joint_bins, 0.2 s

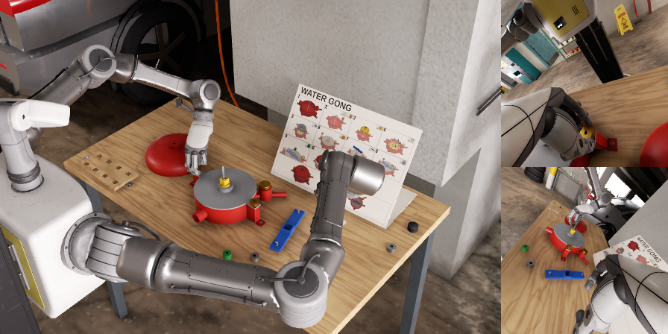R joints 47 79 -33 99 112 -73 -39, 613 -401 174, 0 1 -100, 39 92 0, 24, tips 15 23 122, 17 78 124, 7 47 80, -11 44 72. L joints 98 36 -124 62 -20 79 47, 618 100 81, 0 0 -100, 87 50 0, 18, tips 16 -34 134, 26 -67 135, 6 -68 135, -11 -46 60. Torso joints 676. Base. Camera -378 -1061 1273, 57 54 -62, 66 -75 -3

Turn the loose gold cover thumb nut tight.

128 128 128 128 128 128 128 59 128 128 128 128 128 128 128 128 128 128 128 128 128 129 128 129 129 126 131 10 128 142 133 128 122 130 127 122 131 128 128 128 128 128 128 128
